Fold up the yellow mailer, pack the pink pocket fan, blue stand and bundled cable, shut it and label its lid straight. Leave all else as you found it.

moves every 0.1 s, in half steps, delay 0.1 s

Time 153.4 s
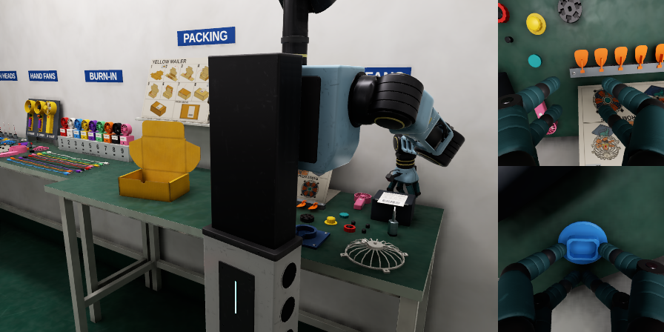C514 R642609559512599507449500586031t519478631i519526631m481506630r481494630e624543480 L560575551500600500419500559044t519530631i519470632m481470631r481529631e490533578

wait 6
R498492498
R498484498
R498478498
R498472498
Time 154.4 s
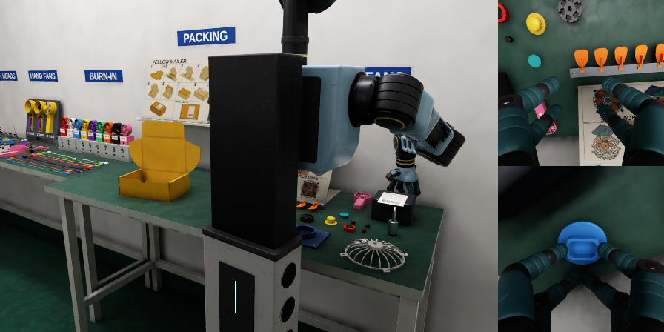C514 R642608559512599507449500586031t519478631i519525631m481506630r481494630e624542479 L560575551500600500419500559044t519530631i519470632m481470631r481529631e490533578

R498462498
R498452498
R500444498
R500446498
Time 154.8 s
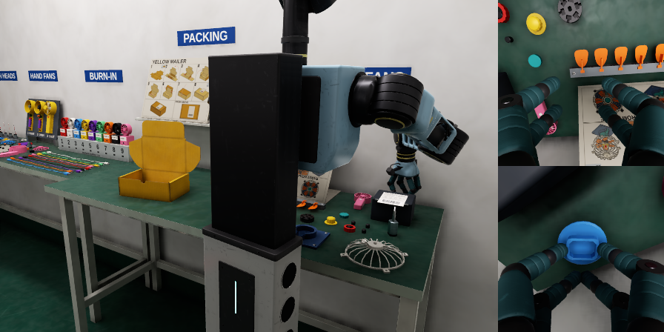C514 R642602559512599507449500586031t519478631i519525631m481506630r481494630e626540479 L560575551500600500419500559044t519530631i519470632m481470631r481529631e490533578

R500460498e510478503
Re505484505
hold
R498496498
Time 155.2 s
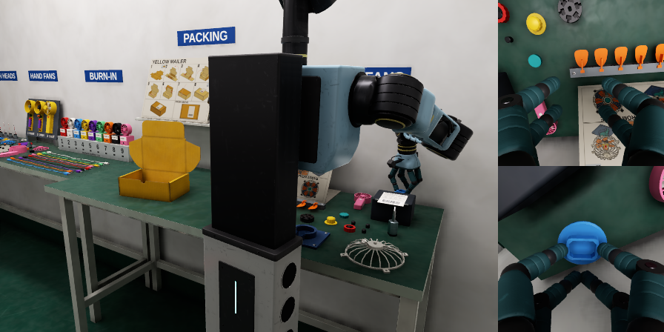C514 R642597559512599507449500586031t519478631i519525631m481506630r481494630e628538478 L560575551500600500419500559044t519530631i519470632m481470631r481529631e490533578

hold
hold
R498466498
R499434496
R496404487498498500500
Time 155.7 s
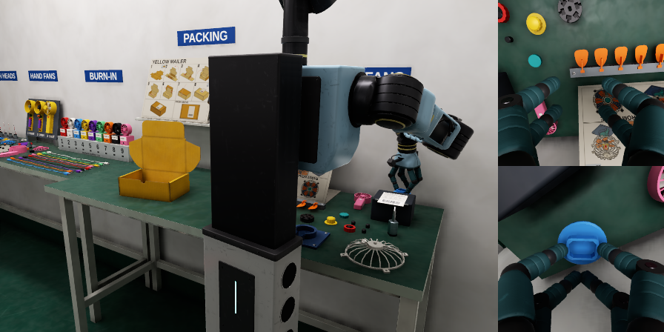C514 R642593559512599507449500586031t519478631i519525631m481506630r481494630e628537478 L560575551500600500419500559044t519530631i519470632m481470631r481529631e490533578

R494396471498496502500 L504500499
R485412442498490504500 L530502504500498500500
R481438413495484505500 L563506510500496500500
R476464390493480505500 L598510519500494500500
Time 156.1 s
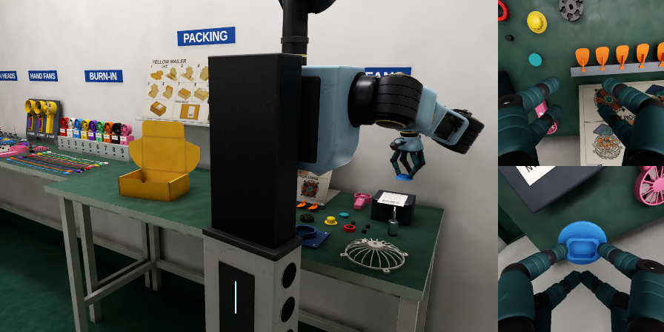C514 R640579552511599507446500584031t519478631i519525631m481506630r481494630e634533472 L564575552500600499419500558044t519530631i519470632m481470631r481529631e493533578

R476478378493478507500 L622512522502492500500
R474484374493478507500 L634514525502492500500
R472488373493478507500 L638516526502490498500
R470488373493478507500 L632530525
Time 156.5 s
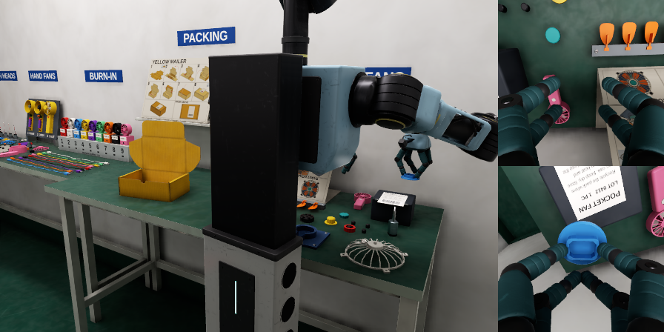C514 R637576534507600506436500577031t519478631i519525631m481506630r481494630e640535456 L583578556498600499416499554044t519530631i519470632m481470631r481529631e510533573

R470488375491478507500e520486396 L620548524502492496500
R470488375491478509500 L592566518
R472488377491476509500 L563574514
R471488383493478509500 L533560508
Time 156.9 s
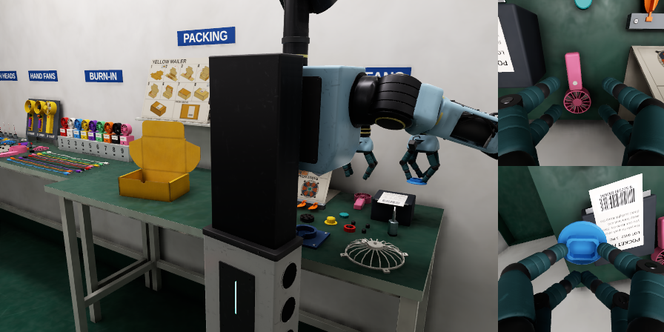C514 R633574515503600503428500569031t519478631i519525631m481506630r481494630e643532439 L600586559499600499414499552044t519530631i519470632m481470631r481529631e524533565

R473488396493480507500
R479492427
R487496458496492503500
hold
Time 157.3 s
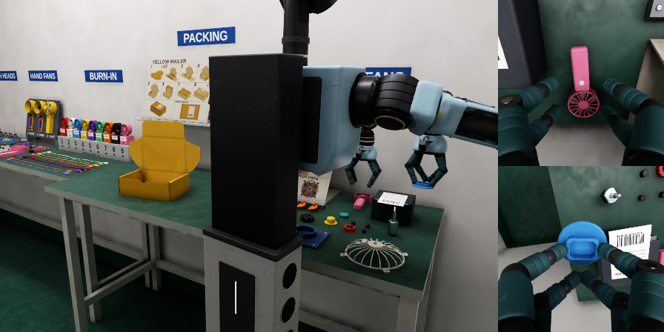C514 R630573501501600501422500563031t519478631i519525631m481506630r481494630e643529426 L602591560500600500414500551044t519530631i519470632m481470631r481529631e525535563

hold
L498500500
hold
hold
hold
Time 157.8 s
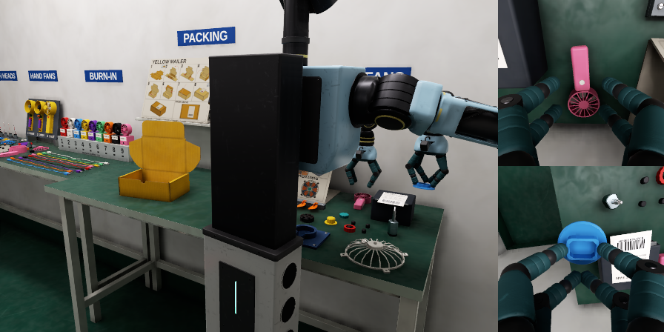C514 R630573501500600500422500562031t519478631i519525631m481506630r481494630e643528426 L602591560500600500414500551044t519530631i519470632m481470631r481529631e525535563

R496498499
L496498499
hold
hold
R496498499
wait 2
L495532505495492491500t500499500i500501500m500501500r500499500
L495564509490484485500
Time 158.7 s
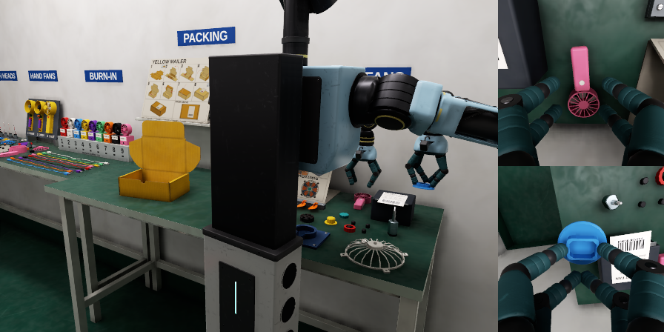C514 R630573501500600500422500562031t519478631i519525631m481506630r481494630e643529426 L602591560500600500414500551044t519530631i519470632m481470631r481529631e525535564

L493586511490484485500
R496498501 L493586507e485534494
L496576501
L498562500500498498500
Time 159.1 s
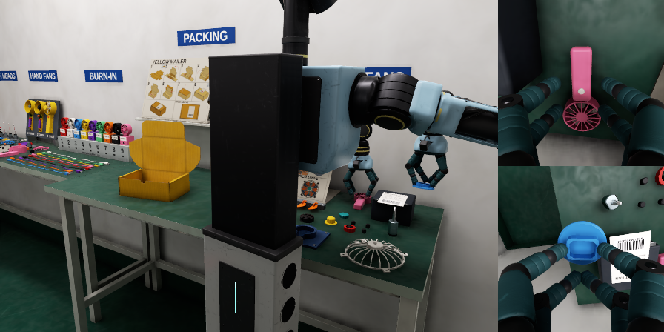C514 R630573501500600500422500562031t519478631i519525631m481506630r481494630e643528426 L602603561507600496411508545043t519529632i519470632m481470631r481529631e521541563

L498540500
hold
L496508499
Lt500494500i500506500m500505500r500494500
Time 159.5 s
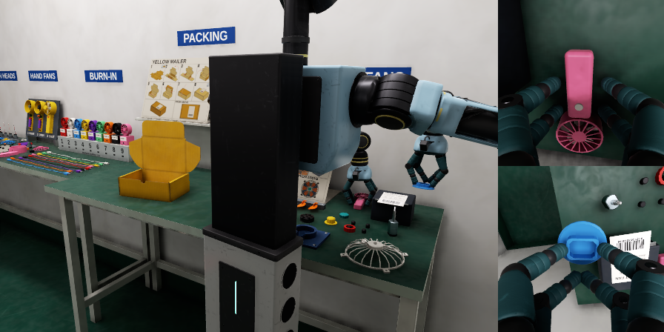C514 R630573501500600500422500562031t519478631i519525631m481506630r481494630e643528426 L602610561507600496411508544043t519529632i519470632m481470631r481529631e522543562

hold
Lt500494500i500506500m500505500
Lt500494500i500506500m500505500r500494500
Lt500494500i500506500m500505500r500494500
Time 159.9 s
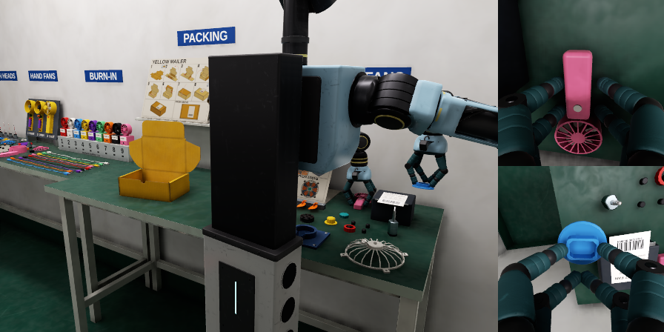C514 R630573501500600500422500562031t519478631i519525631m481506630r481494630e643528426 L602610561507600496411508544032t519524631i519476632m481475631r481524631e522543562

Lt500494500i500506500m500505500
Li500503500m500505500r500494500
Lt500496499i500506498m500504499r500496499
Lt500492497i500513495m500511496r500489496
Lt500488495i500520492m500518493r500483493
Lt500487495i500520492m500519493r500481492
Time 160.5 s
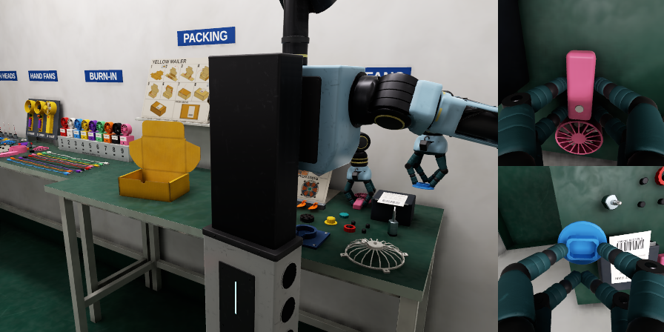C514 R630573501500600500422500562031t519478631i519525631m481506630r481494630e643528426 L602610561507600496411508544022t519519631i519480631m481479631r481518631e522543562

hold
Lr500482493
Rt500504499i500490497 Lr500483493
hold
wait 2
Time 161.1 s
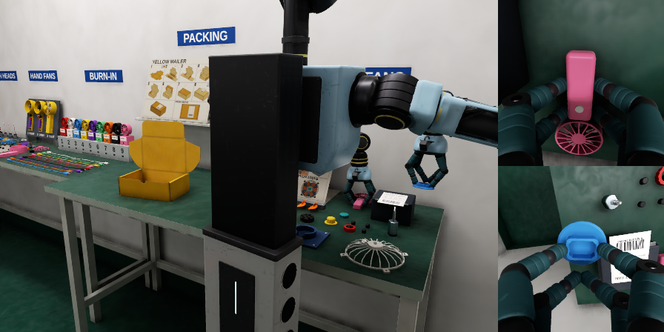C514 R630573501500600500422500562030t519478631i519525631m481506630r481494630e643528426 L602610561507600496411508544022t519519631i519480631m481479631r481518631e522543562

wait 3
L498480500
L496460499
L494428499
L490404499
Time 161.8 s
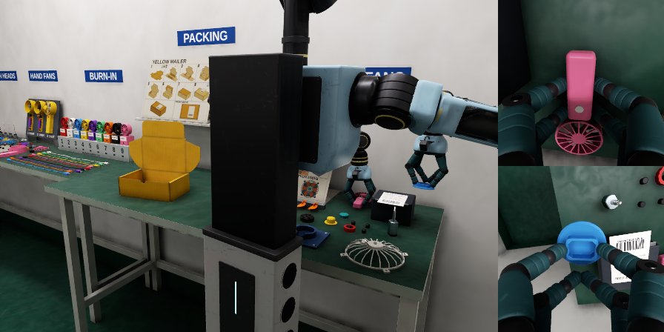C514 R630573501500600500422500562030t519478631i519524631m481506630r481494630e643528426 L602607561508600496411509544022t519519631i519480631m481479631r481518631e521541563

L488382498
L480374495
L457384490500504502500
L429402485502506502500e448470542
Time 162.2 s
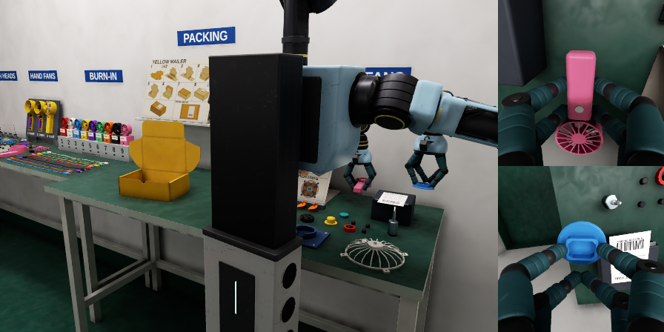C514 R630573501500600500422500562030t519478631i519524631m481506630r481494630e643528426 L600590561508600496411509544022t519519631i519480631m481479631r481518631e518536568

L400430479501510504500e428482545
L380454474503512504500e412490543
L367470471501514506500
L363478468503514506500
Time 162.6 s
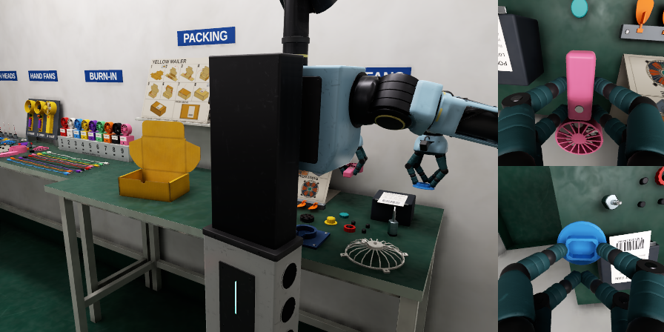C514 R630573501500600500422500562030t519478631i519524631m481506630r481494630e643528426 L586579558507600497413507549022t519519631i519480631m481479631r481518631e505534575

L363480468501514508500
L363482468503514508500
L363480470501514508500
L365482470503514506500
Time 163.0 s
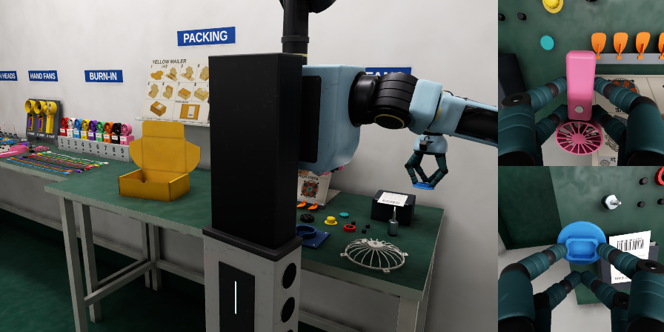C514 R630573501500600500422500562030t519478631i519524631m481506630r481494630e643528426 L565575553504600499417504555022t519519631i519480631m481479631r481518631e489533578

L373482471501514506500
L388486473501512506500
L422490480501508506500
hold
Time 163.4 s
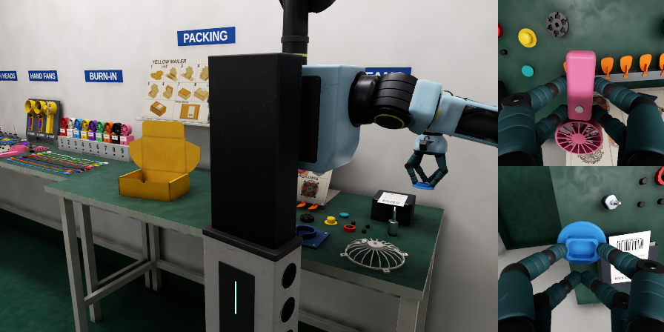C514 R629573501500600500422500562030t519478631i519524631m481506630r481494630e643528426 L546573548502600500421501561022t519519631i519480631m481479631r481518631e475531578

hold
hold
L496498499
hold
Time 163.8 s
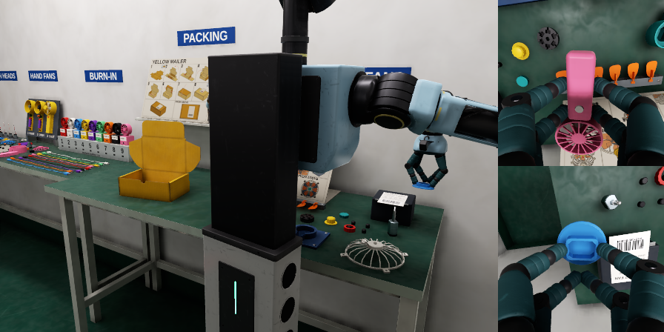C514 R630573501500600500422500562030t519478631i519524631m481506630r481494630e643528426 L543573547500600500422500562022t519519631i519480631m481479631r481518631e474531578

hold
hold
B499503501
B496509503
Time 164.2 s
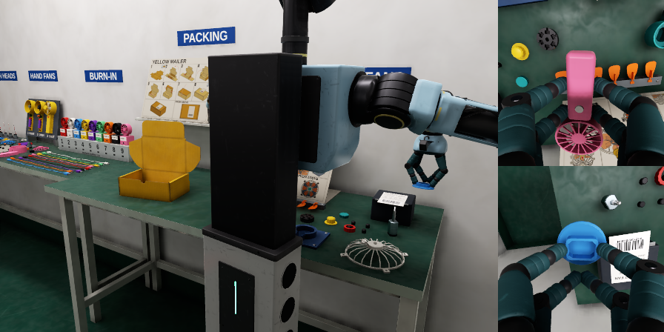C514 R629573501500600500422500562030t519478631i519524631m481506630r481494630e642528427 L542572547500600500422500562022t519519631i519480631m481479631r481518631e474531578

B493517506
B490524508
B487531510
B484537512
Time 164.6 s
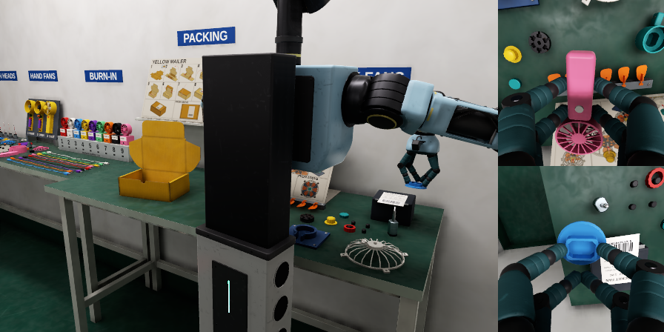C514 R621573505500600500420500561030t519478631i519524631m481506630r481494630e634528432 L534572550500600500420500561022t519519631i519480631m481479631r481518631e461531580

B482543514
B480548516
B477553518
L496500499 B475558520
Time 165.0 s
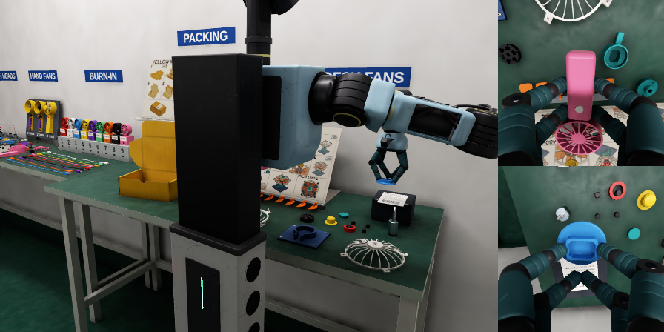C514 R601573514500600500418500557030t519478631i519524631m481506630r481494630e615528442 L511572555499600500418500557022t519519631i519480631m481479631r481518631e436531582

B473562521
B472565522
B471567522
B471568523
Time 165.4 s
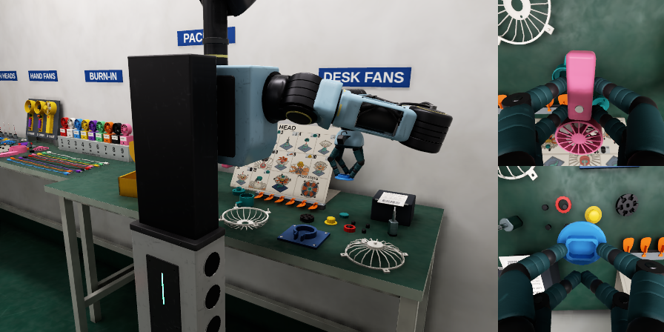C514 R570573526500600500415500552030t519478631i519524631m481506630r481494630e588528455 L478573562500600500415500552022t519519631i519480631m481479631r481518631e402531584

B470570523
B469570524
B469570524
B470569523
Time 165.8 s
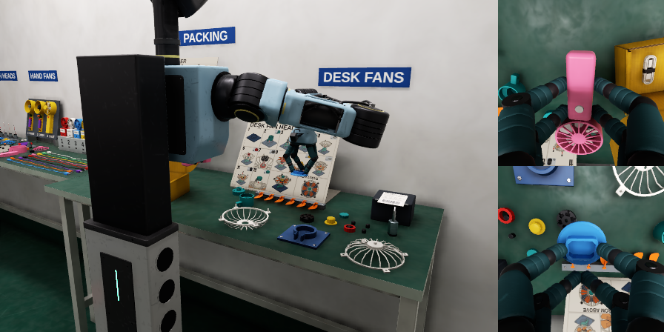C514 R535573537500600500411500546030t519478631i519524631m481506630r481494630e558528467 L441573566500600500411500546022t519519631i519480631m481479631r481518631e363531583

B471568522
B472565522
B473561521
B475557519
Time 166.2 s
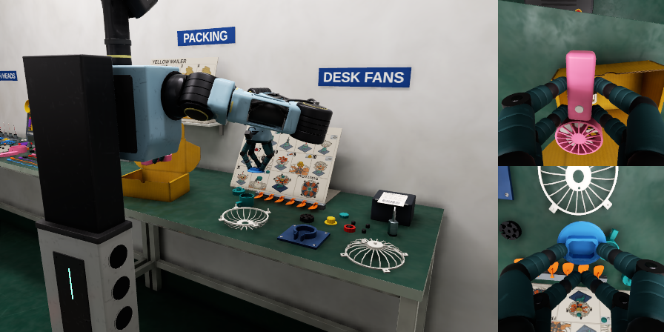C514 R501573545500600500409500541030t519478631i519524631m481506630r481494630e529528477 L405573569500600500409500541022t519519631i519480631m481479631r481518631e328531581

B477553518
B480549516
B482543514
B485537512
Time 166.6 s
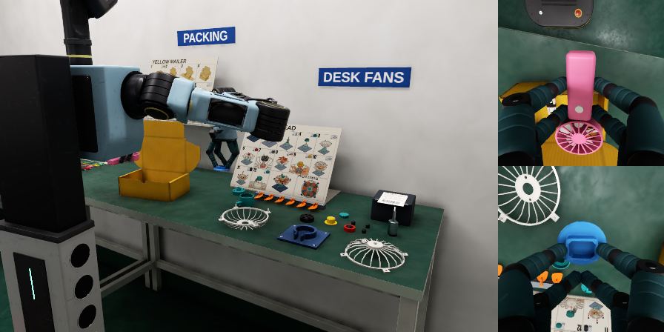C514 R474572550500600500407500536030t519478631i519524631m481506630r481494630e507528483 L378573568500600500407500536022t519519631i519480631m481479631r481518631e301531577

B487530511
B490524508
B493517506
B496510503
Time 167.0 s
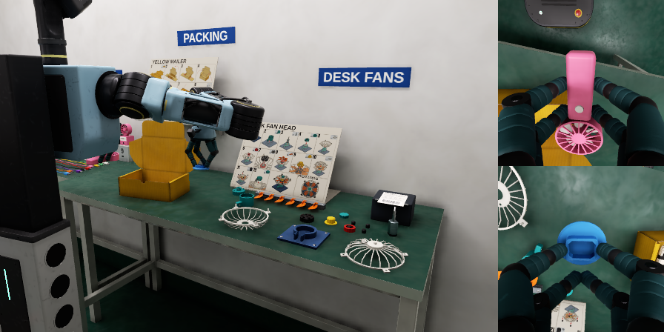C514 R460572552500600500406500533030t519478631i519524631m481506630r481494630e496528486 L362573568500600500406500533022t519519631i519480631m481479631r481518631e287531575

hold
hold
hold
hold
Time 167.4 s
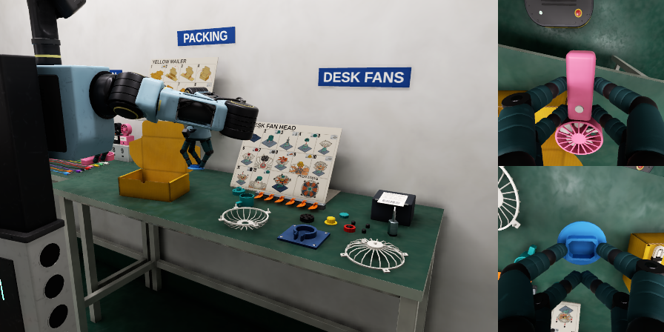C514 R458573552500600500406500533030t519478631i519524631m481506630r481494630e495528486 L361573568500600500406500533022t519519631i519480631m481479631r481518631e286531575

hold
hold
hold
hold
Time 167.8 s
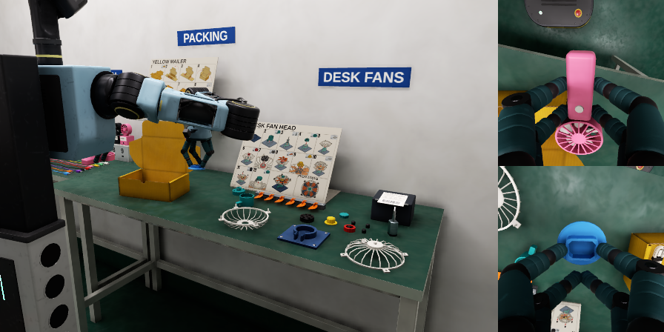C514 R458573552500600500406500533030t519478631i519524631m481506630r481494630e495528486 L361573568500600500406500533022t519519631i519480631m481479631r481518631e286531574

R475502519502500500500
R450506540504500499500
R423510563 Lt500489496m500518493
R410512575506500497500
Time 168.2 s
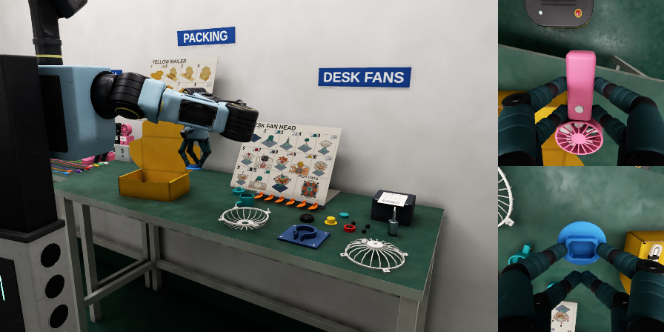C514 R453574557500600501406500533030t519478631i519524631m481506630r481494630e493531493 L361572568500600500406500533022t519519631i519480631m481479631r481518631e286531574

R401514580508500497500
R399514582508500497500
R399514582508500497500
R398512584508500497500
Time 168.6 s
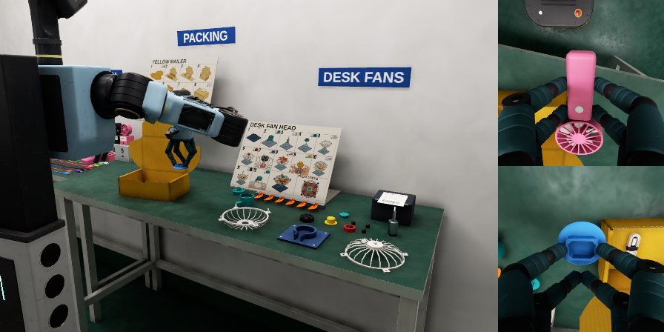C514 R437576570502600504406500533030t519478631i519524631m481506630r481494630e484537510 L361573568500600500406500533022t519519631i519480631m481480631r481518631e286531575

R398512584508500497500
R398514584510500497500
R399514582
R399514582510500499500
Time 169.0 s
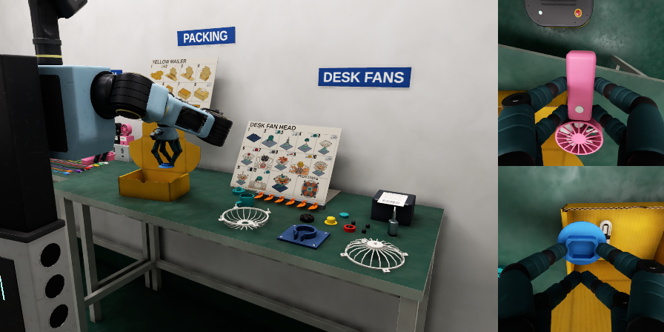C514 R422578583504600508406501533030t519478631i519524631m481506630r481494630e471539524 L361573568500600500406500533022t519519631i519480631m481480631r481518631e286531575

R399518582510500499500
R405526580510500499500
R419552566508500499500
R439580551
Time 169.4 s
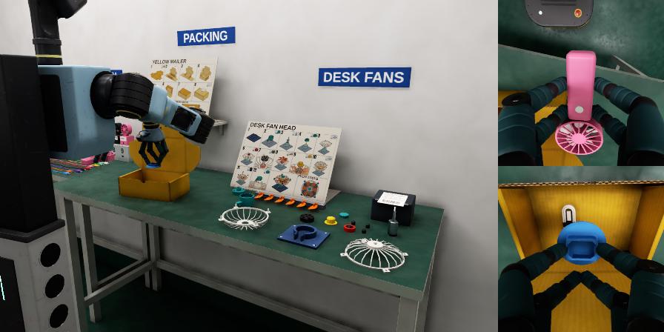C514 R406582596504599511406500533030t519478631i519524631m481506630r481494630e456539534 L361573568500600500406500533022t519519631i519480631m481480631r481518631e286531575

R461600533
R477606521
R489594511e474524497
R495580505
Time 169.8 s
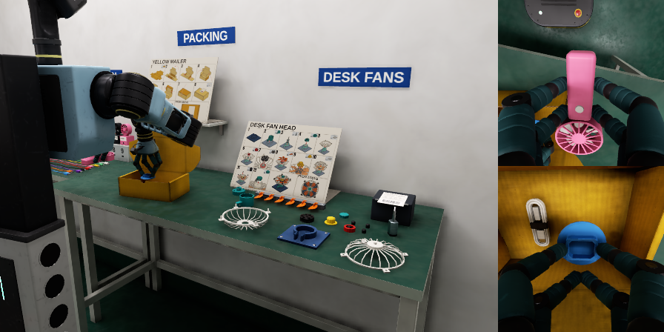C514 R401598600505599512406500533030t519478631i519524631m481506630r481494630e448543535 L361573568500600500406500533022t519519631i519480631m481480631r481518631e286531574

R500564502
R502554500502500500500t500504499i500494498m500496498r500504498
R502536498t500501500i500498500m500499500r500501500
Rt500499500i500501500m500501500r500499500
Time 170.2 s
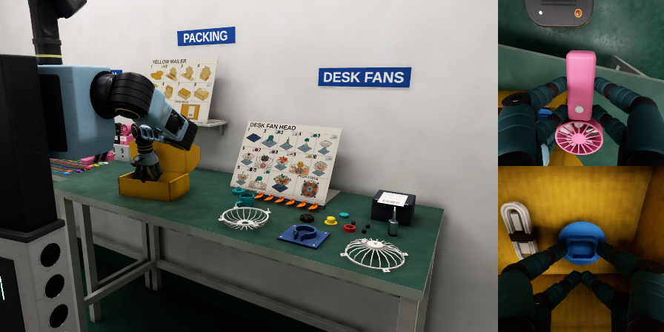C514 R401607601505599513406500533031t519478631i519525631m481506630r481493630e446545535 L360573568500600500406500533022t519519631i519480631m481480631r481518631e286531574

R501506496t500497500i500503500m500503500r500497500
Rt500495500i500505500m500505500r500495500
Rt500489500i500511500m500520500r500480500
Rt500494500i500506500m500520501
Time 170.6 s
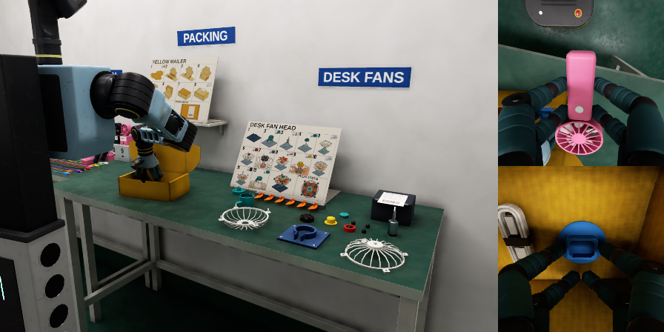C514 R401608601505599513406500533041t519472631i519530631m481512631r481487631e446546534 L360573568500600500406500533022t519519631i519480631m481480631r481518631e286531574

Rt500499500i500501500r500484500
Ri500496500r500492500
hold
Rm500502500
